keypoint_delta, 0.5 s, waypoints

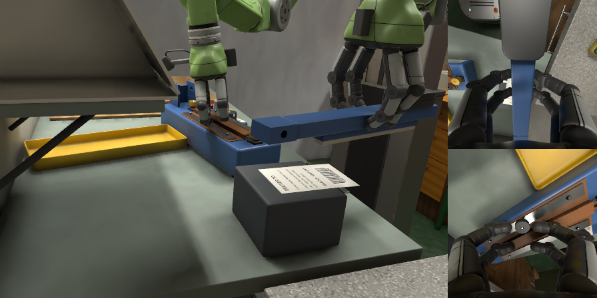R -4 218 746, 17 99 0, 1 -1 100, 29, tips 19 -22 130, 18 23 131, -18 20 130, -18 -20 130. L 203 132 518, 0 100 0, 52 0 -86, 29, tips 19 22 146, 18 -22 145, -18 -22 146, -18 22 146. Base. Camera 292, 2 35 94, 100 -5 0

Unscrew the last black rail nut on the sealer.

R501499503432501495515501428t500500500i500499499m500501500r500500500 L500499500493500513508500488t500467484i500546471m501546470r501455473
